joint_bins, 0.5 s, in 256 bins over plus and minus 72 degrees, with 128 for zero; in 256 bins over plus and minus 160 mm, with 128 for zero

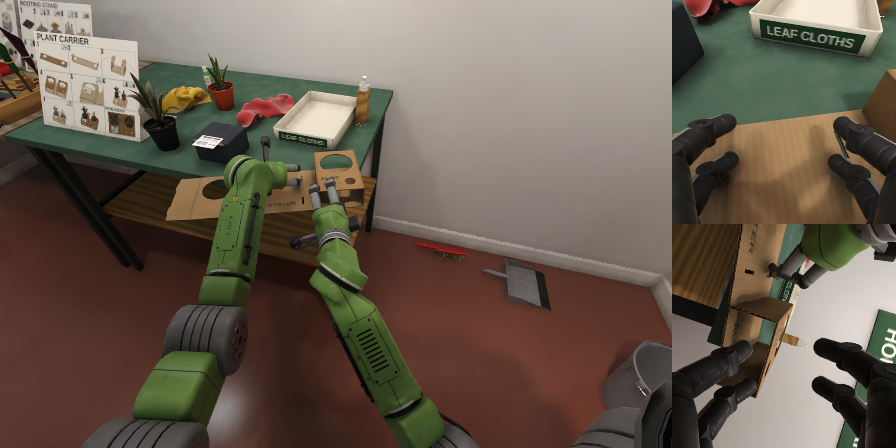R joints -26 -19 54 85 -25 -54 30, 647 -54 946, 99 -3 -16, 16 31 94, 50, tips 18 -33 146, 18 33 146, -18 32 146, -18 -33 147. L joints -9 32 31 48 18 -64 107, 831 72 890, 81 -14 -56, -17 -98 0, 80, tips 18 48 146, 18 -48 147, -18 -48 147, -18 48 147. Torso joints 558. Base. Head -6 45. Camera 111 -9 1407, 70 -8 -71, -11 -99 0

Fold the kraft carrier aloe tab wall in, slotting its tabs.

134 136 137 123 155 106 170 101 128 128 128 128 128 128 128 128 128 128 128 128 128 128 128 128 128 128 128 163 128 128 128 128 128 128 128 128 128 128 128 129 128 128 128 128 128 128
